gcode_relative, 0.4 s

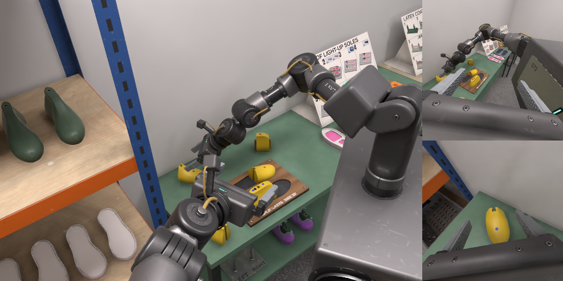R 657 -343 104, 73 17 -66, 22 -97 0, 93. L 297 42 475, -10 -94 -33, -99 14 -9, 110. Base. Camera 97 551 1019, 36 -69 -62, -91 -41 -8

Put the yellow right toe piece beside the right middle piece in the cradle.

T1 G91 G1 X2.0 Y0.5 Z-10.9
